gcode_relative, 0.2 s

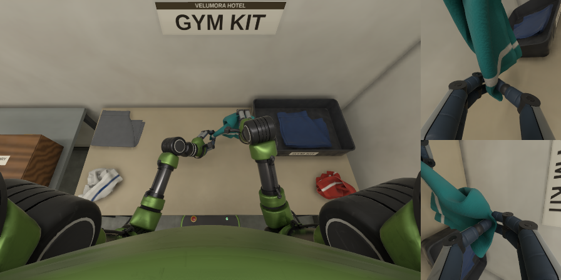R 507 -126 405, 87 7 -48, 48 0 88, 0, tips 0 -7 143, 12 9 146, -12 8 146. L 491 -13 266, 73 -56 -39, -65 -39 -65, 0, tips 0 11 145, 12 -4 146, -12 -5 146. Base. Head 0 64. Camera 94 0 1028, 44 0 -90, 0 -100 0

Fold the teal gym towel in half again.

T1 G91 G1 X0.6 Y-15.4 Z12.2 A0.3 B-1.2 C0.6 S0.0
T2 G91 G1 X-4.5 Y-8.6 Z22.8 A6.0 B-4.2 C0.9 S0.0
